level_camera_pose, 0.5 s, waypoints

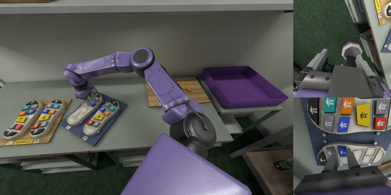R -335 506 416, 0 100 0, -28 0 -96, 30. L -546 286 -93, 0 100 0, 59 0 81, 94. Base. Head -54 48. Camera 1417, 0 75 67, 100 0 0
R416626354500600500472500404030 L363572227500600500559500581094 B500500500 E500500

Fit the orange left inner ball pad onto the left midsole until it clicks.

R445621361500600500463500407043 L364572227
